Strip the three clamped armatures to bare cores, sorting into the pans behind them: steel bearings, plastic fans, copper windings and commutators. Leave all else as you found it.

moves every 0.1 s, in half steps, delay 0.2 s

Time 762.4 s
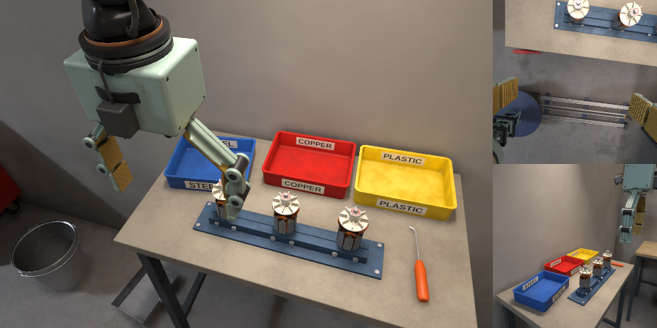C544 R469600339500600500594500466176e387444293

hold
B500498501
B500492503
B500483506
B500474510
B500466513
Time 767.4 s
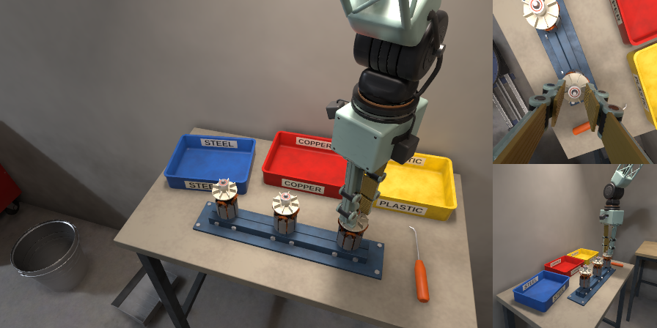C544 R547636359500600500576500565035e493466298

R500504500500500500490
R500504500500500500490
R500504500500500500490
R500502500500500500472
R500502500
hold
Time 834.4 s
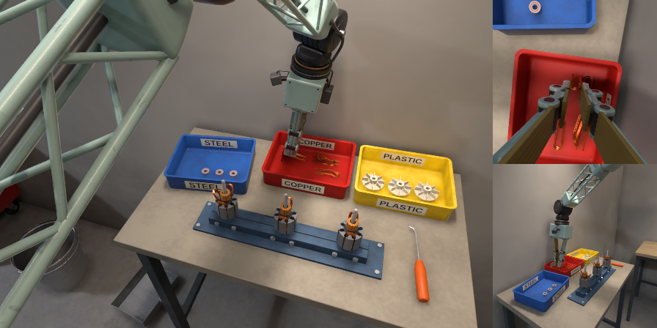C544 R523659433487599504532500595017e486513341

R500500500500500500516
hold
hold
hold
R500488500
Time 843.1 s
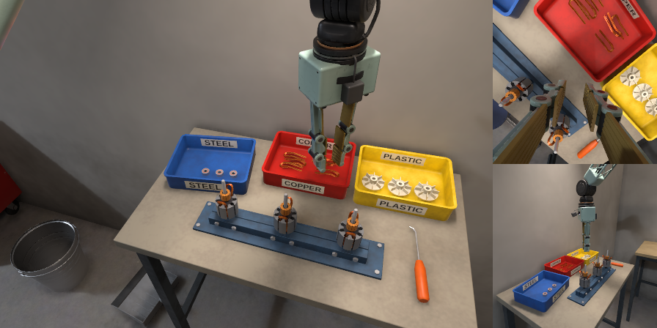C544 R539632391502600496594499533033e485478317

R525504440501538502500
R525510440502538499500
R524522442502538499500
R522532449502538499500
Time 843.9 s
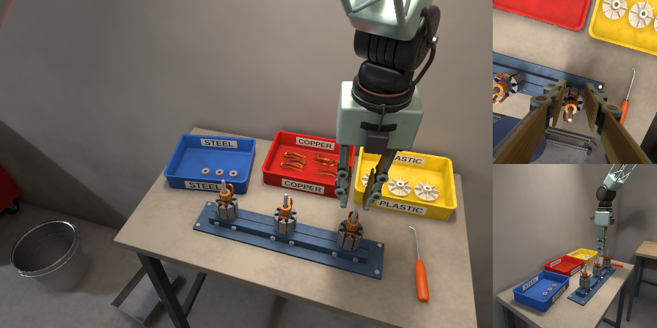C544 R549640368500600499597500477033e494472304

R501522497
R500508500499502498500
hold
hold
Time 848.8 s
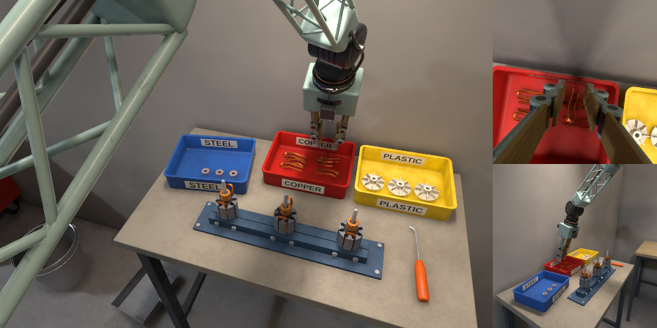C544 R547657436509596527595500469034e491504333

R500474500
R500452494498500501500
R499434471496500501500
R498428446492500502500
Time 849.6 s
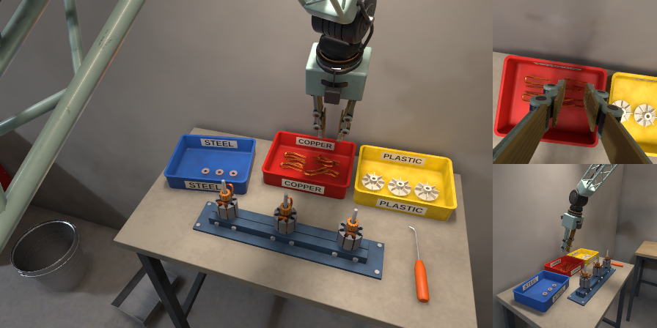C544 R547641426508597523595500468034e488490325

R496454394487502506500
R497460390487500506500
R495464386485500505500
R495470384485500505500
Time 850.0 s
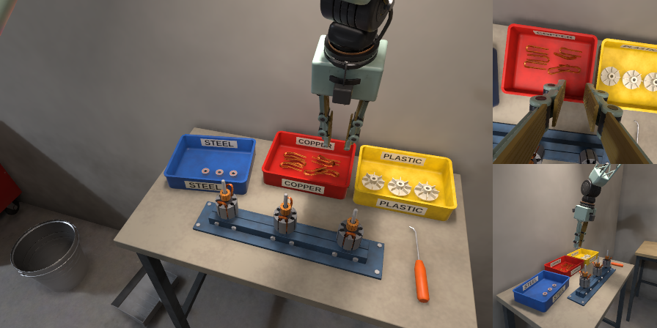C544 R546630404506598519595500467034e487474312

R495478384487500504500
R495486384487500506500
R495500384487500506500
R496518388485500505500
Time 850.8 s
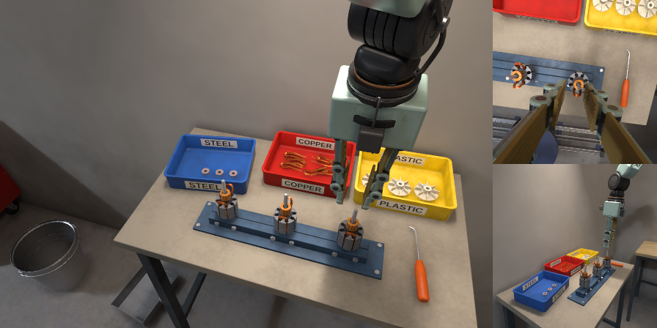C544 R544626357502600506595500467034e488457291

R498578494
R500552500
R500522500
hold
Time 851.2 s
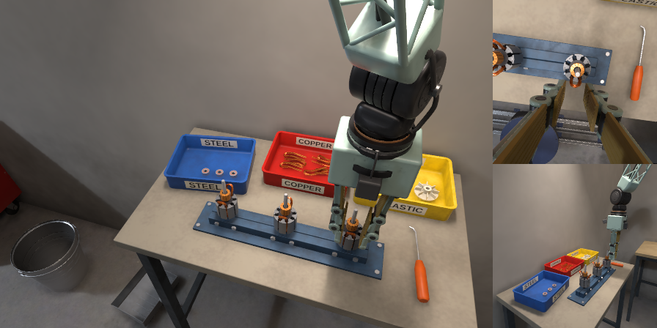C544 R544644350499600501594501467034e495466296

hold
hold
R500500500
hold
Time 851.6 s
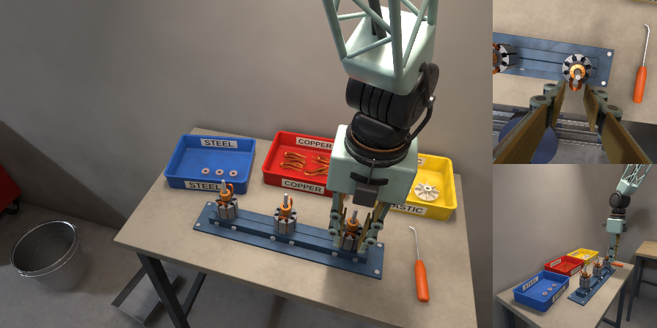C544 R544647350500600500594500467034e496468298

R500498500
R500496500
hold
hold
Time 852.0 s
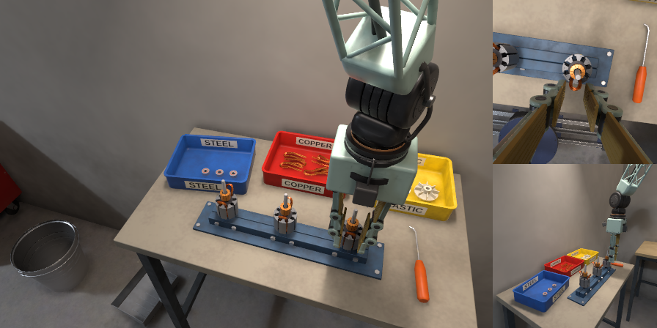C544 R544647350500600500594500467034e496468298

hold
R500500500500500500467
R500500500
hold
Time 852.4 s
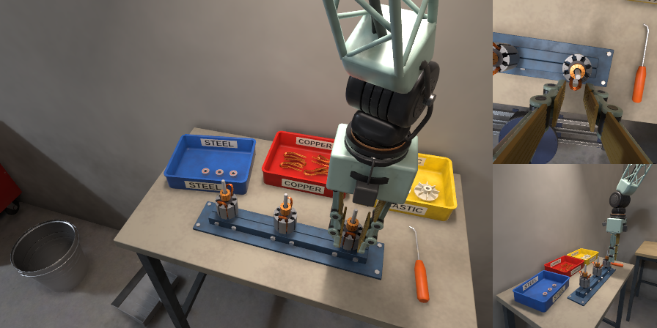C544 R544647350500600500594500467034e496468298

hold
hold
hold
R502496499
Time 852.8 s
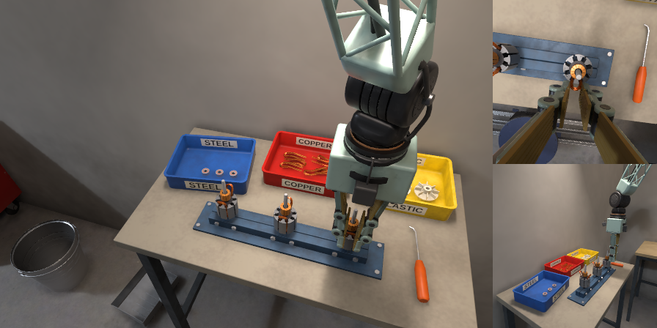C544 R543647350500600500594500467017e496468298

R502486499
R502468499
R501440497
R500420500
R500402500
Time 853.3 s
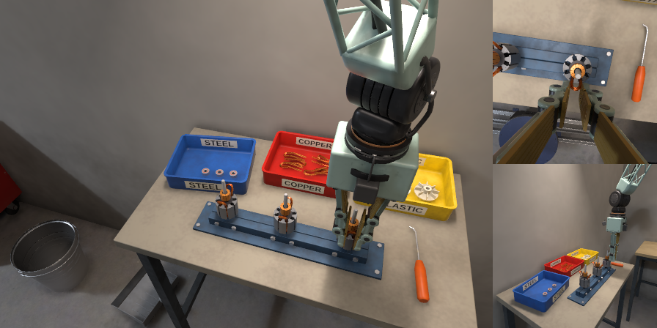C544 R544644350500600500594500467017e495467297

R499396503
R500396515500500500500
R502404533502500499500
R505432561
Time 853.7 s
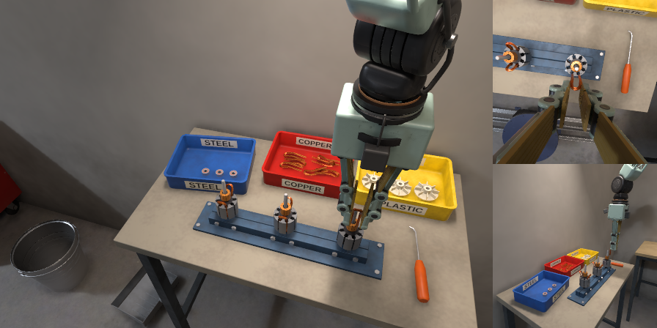C544 R544625350501600501594500467017e487456289

R508464584503498501500
R511502601504498501500
R510526604506500498500
R509544602508500498500
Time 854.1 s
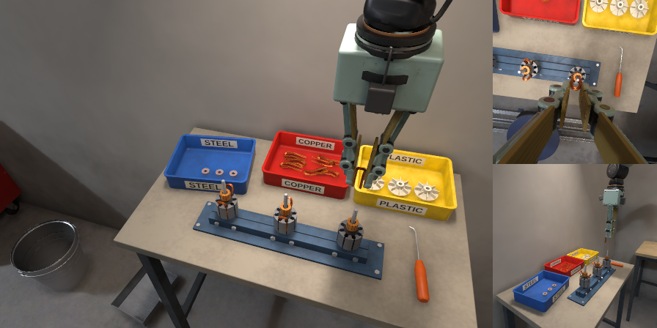C544 R545610362501600502594500467017e483453289

R507554601508500498500
R507560596510500497500
R507564594509498495500
R508570590509498495500
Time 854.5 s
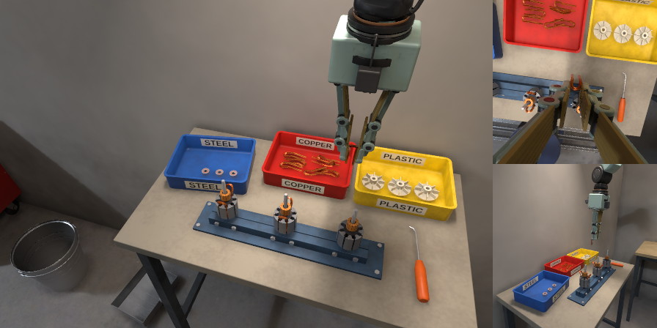C544 R547617382501600503594500467017e486465302

R507572588
R506574586510500497500
R506576584
R507580582510500497500
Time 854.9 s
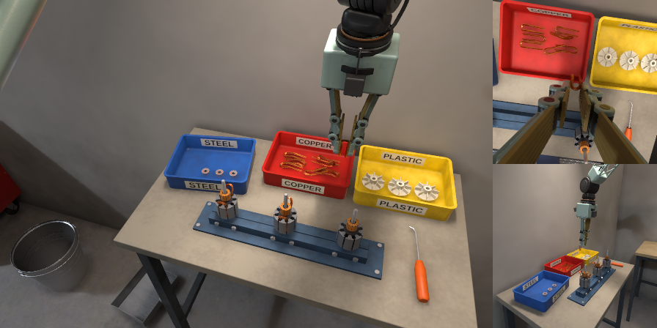C544 R548630401502600506595500468017e489480315

R506582580510500497500
R504582572
R504574560508498498500
R503562537508498498500
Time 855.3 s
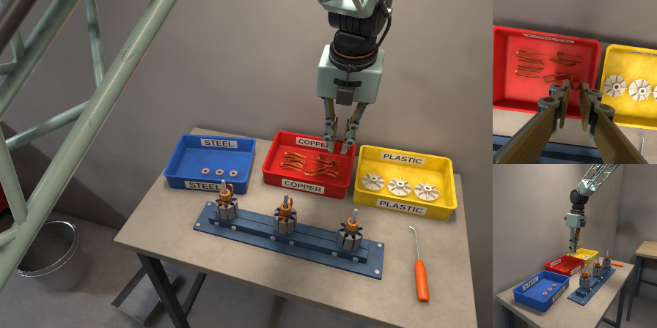C544 R550645418503600509595500468017e492497327

R500544515
R499522503
hold
hold
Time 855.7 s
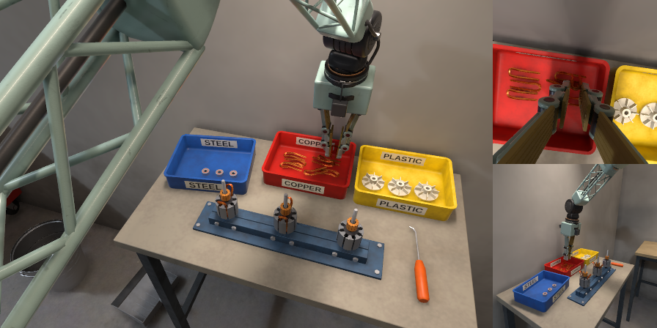C544 R550657426504599512595500469017e494508333

hold
hold
hold
hold
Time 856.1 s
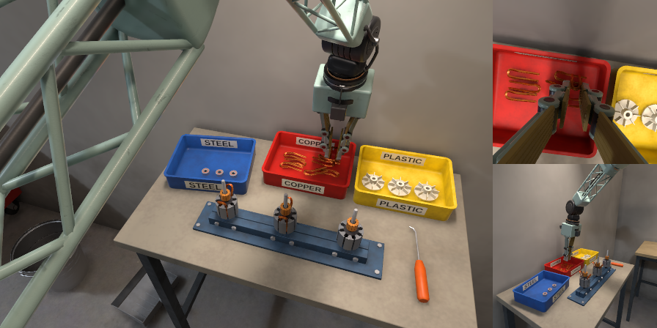C544 R550658426504599514595500469017e494507333

hold
hold
R500504500498500501516
hold
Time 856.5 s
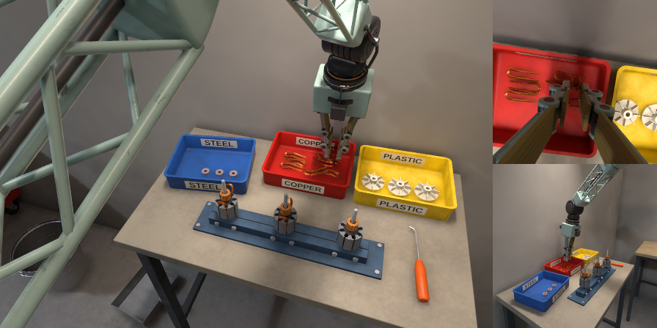C544 R550658426504599514595500469017e494507333

hold
hold
R500498500
R500480500
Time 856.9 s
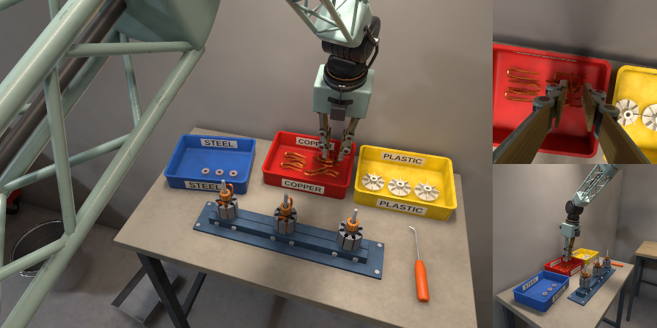C544 R550658426504599513595500469033e494508333

R497458499
R489430485498500501500
R476416465496502501500
R461418443494502502500
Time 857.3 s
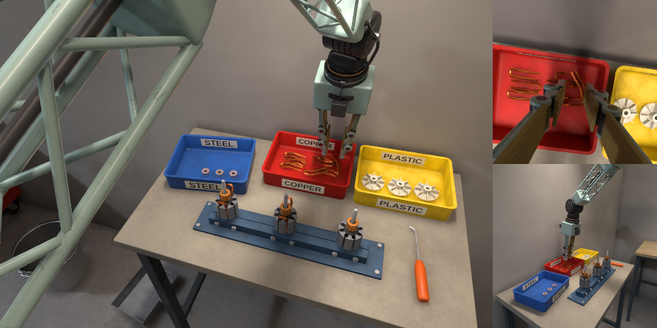C544 R550654426504599513595500469033e493505332

R448432428492500502500
R440454418490500503500
R436464411490500503500
R433476408489500506500
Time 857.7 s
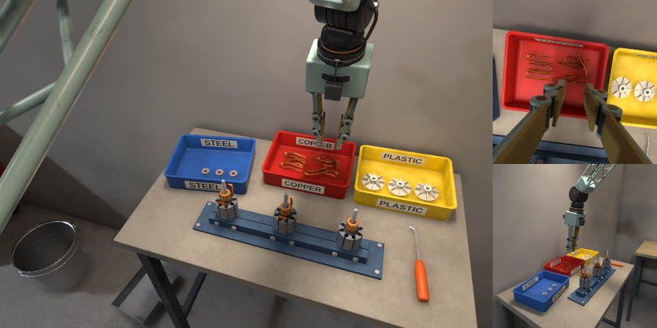C544 R543638416504599511595500468033e487488324

R432486406489500506500
R435504407489500506500
R435518407489502506500
R445540421489502506500
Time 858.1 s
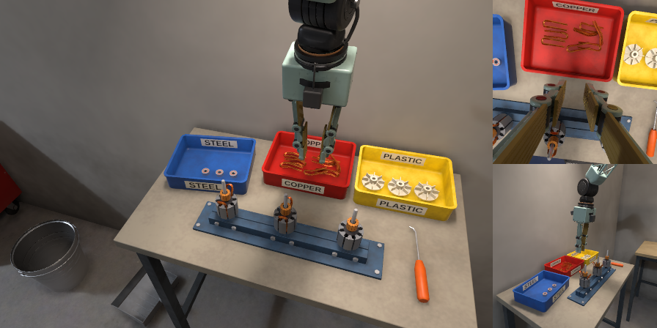C544 R529633397503600508595499468033e479472314

R457560438489500506500
R475564462
R488550483
R497526497496500501500
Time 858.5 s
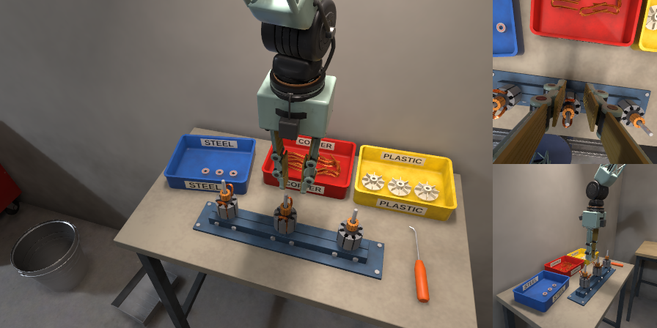C544 R518640381501600503594500467033e476467311

hold
hold
hold
R500500500500500500467
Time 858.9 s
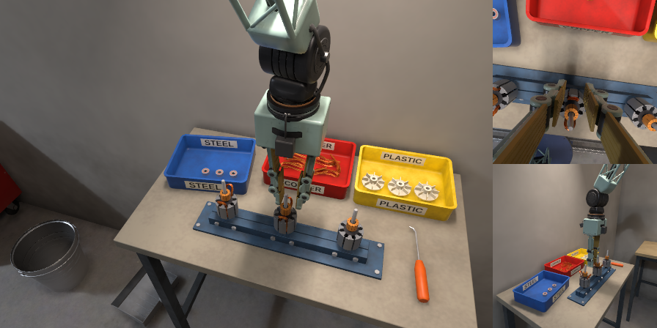C544 R516647379500600500594500467033e478471314

hold
hold
hold
hold
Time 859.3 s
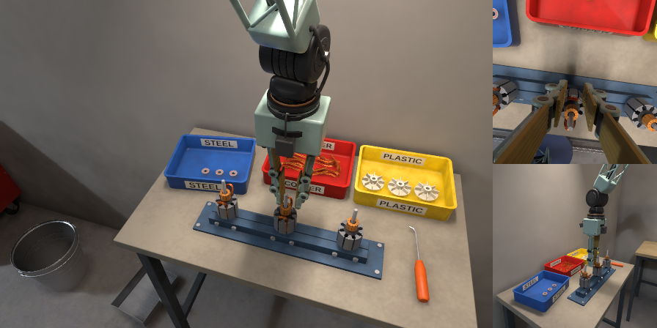C544 R517647379500600500594500467023e478471314

hold
R502498499
R502486499
R502470499
R502438499
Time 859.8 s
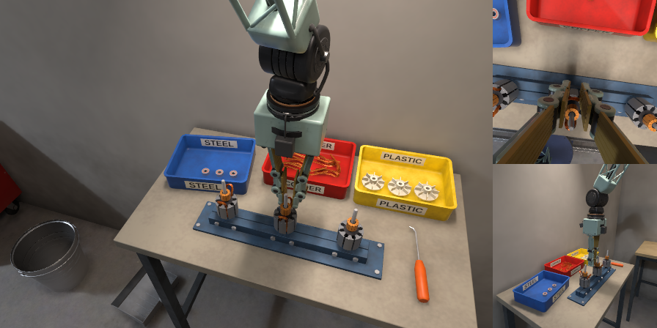C544 R516647379500600500594500467018e478471314

R501418502
R503400510500500500500
R507406523504500499500
R517440553506500500500
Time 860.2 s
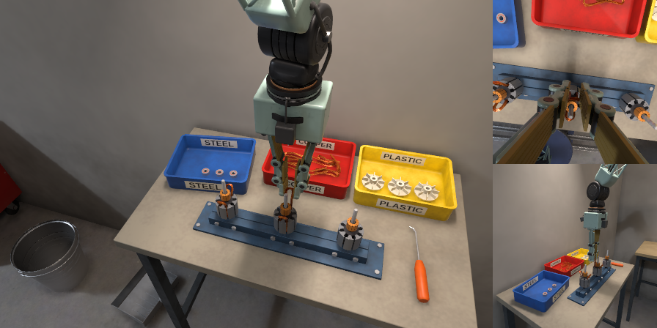C544 R517636379501600501594500467018e475465309

R529478583508500499500
R535516602510500497500
R533532605513500494500
R533544603517500493500
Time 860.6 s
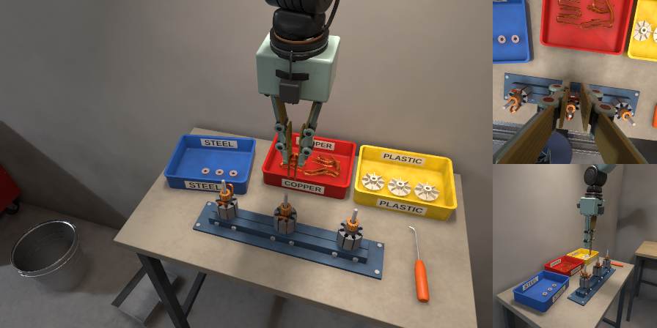C544 R520622389501600505594500467018e473462307

R532554601517500495500
R533560599517500495500
R533564597517500495500
R532568595517500493500
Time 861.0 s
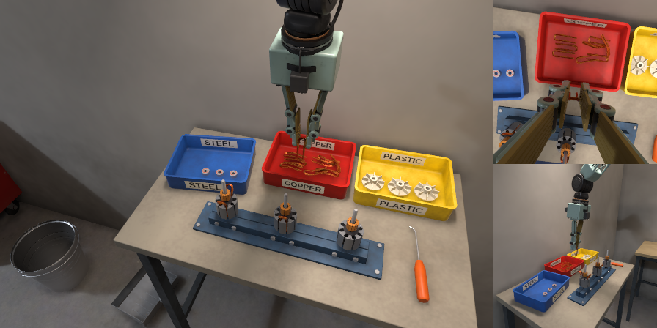C544 R527630410504599511594500467018e477475319

R531572591517500493500
R526572582517500493500
R522572571515500495500
R513560546513500496500
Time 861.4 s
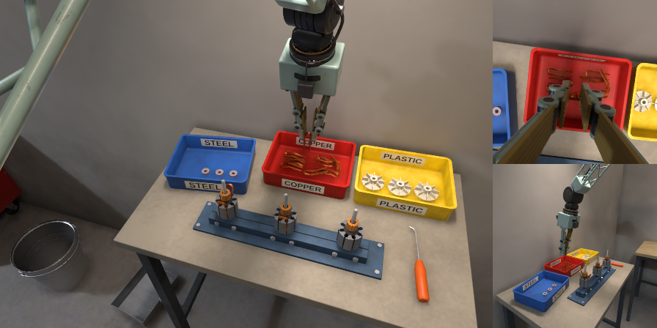C544 R533643430506598519594500467018e482491330

R507548523
R502528506
hold
hold
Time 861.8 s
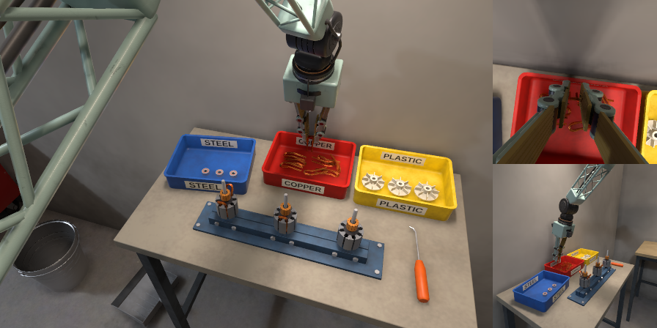C544 R537655440508596525594500467018e484502336

hold
hold
hold
R498502501
hold
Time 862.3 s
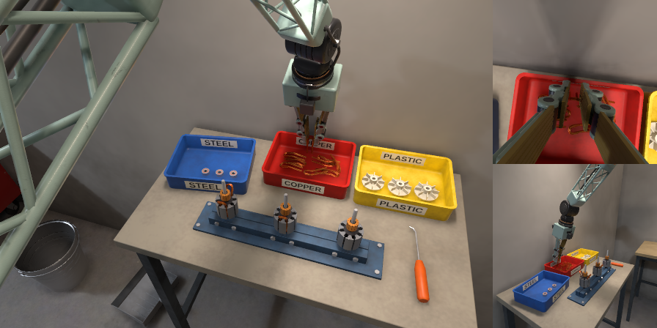C544 R537657440509596526594500467018e484503336

R501502502
hold
R500502500
hold
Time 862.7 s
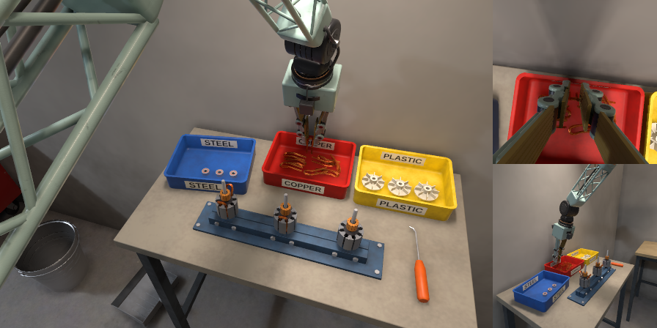C544 R537657440509596526594500467018e484503336

R500500500500500500515
hold
hold
hold
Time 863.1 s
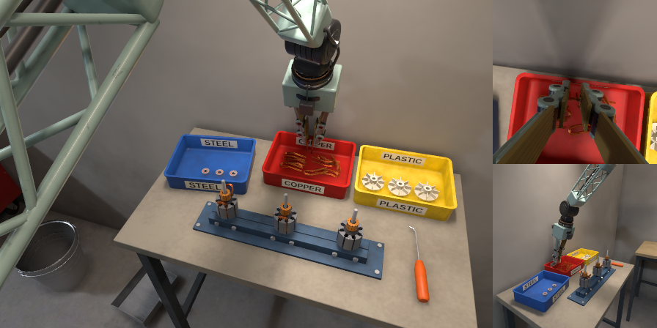C544 R537657440509596526594500467018e484503336

hold
hold
R500492500
R500472500
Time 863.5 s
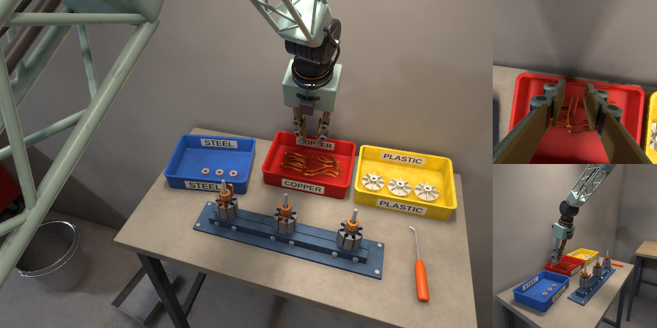C544 R537657440509596526594500467033e484503336

R496450489498500501500
R489438466496500501500
R481440439492500502500
R471450415490500503500
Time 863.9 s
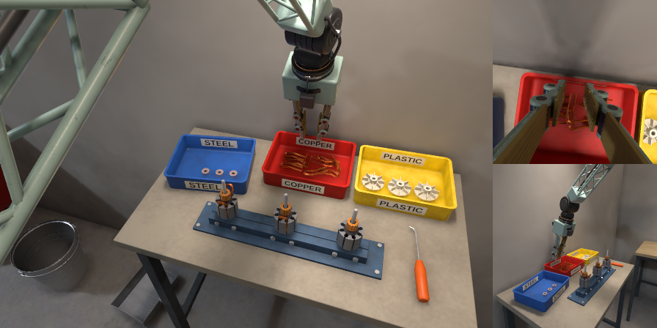C544 R536650439509596526594500467033e484500335

R467460401487500504500
R464468394487500504500
R464474394485500507500
R463480390485500507500
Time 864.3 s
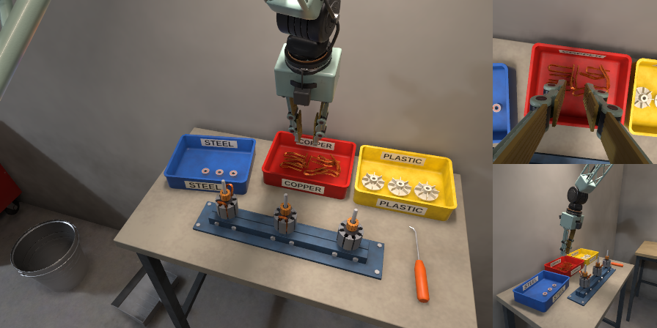C544 R531641424508597522594500467033e480484325

R465484389485500507500
R465488389485500505500
R466492391485500505500
R464496392485500507500
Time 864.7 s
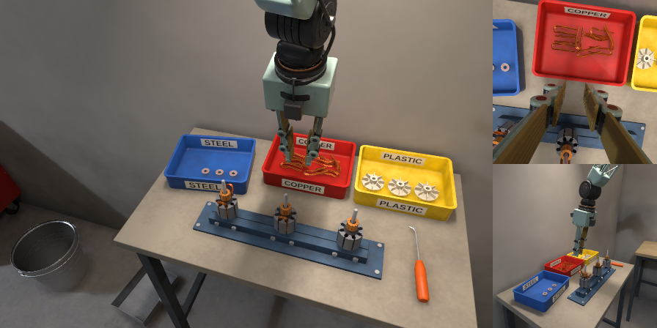C544 R523636398505599515594500467033e476470315

R463504390483500507500
R463510390483500507500
R467524401485500505500
R476542426487500504500
